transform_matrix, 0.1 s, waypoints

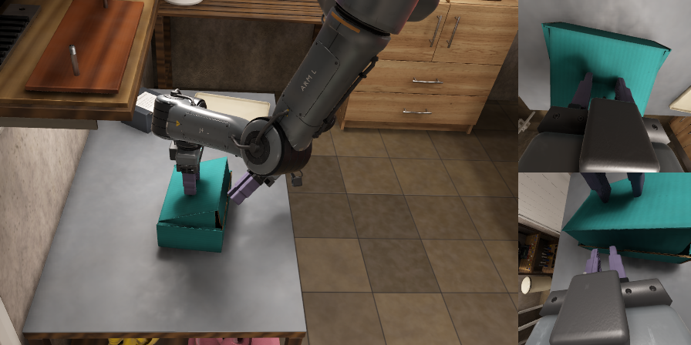R 206 20 104, 70 38 -60, 19 -92 -35, 20. L 313 -9 125, -3 0 -100, -18 -98 0, 44. Base. Camera 314 908 964, -13 -74 -66, -99 11 8
right matrix: 0.684 0.191 0.704 0.206 -0.133 -0.916 0.378 0.020 0.717 -0.352 -0.601 0.104; gripper: 0.020
left matrix: 0.982 -0.185 -0.034 0.313 -0.185 -0.983 0.001 -0.009 -0.034 0.005 -0.999 0.125; gripper: 0.044
base: 0.000 0.000 0.000

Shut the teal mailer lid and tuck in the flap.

right matrix: 0.681 0.193 0.707 0.192 -0.134 -0.916 0.379 0.023 0.720 -0.352 -0.598 0.106
left matrix: 0.982 -0.184 -0.034 0.312 -0.184 -0.983 0.001 -0.007 -0.034 0.006 -0.999 0.121
